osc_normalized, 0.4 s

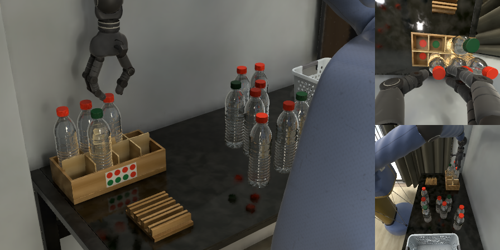R 867 39 1009, 2 8 -100, 14 99 8, 40, tips 0 -32 176, 15 31 178, -15 31 178. Camera -353 852 1643, 65 -60 -46, -68 -73 -2

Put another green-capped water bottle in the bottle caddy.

[-0.153, -0.327, 0.199, -0.009, 0.008, 0.000, 0.48, 0.000, 0.000, 0.000, 0.000, 0.000, 0.000, 0.000, 0.000, 0.000]
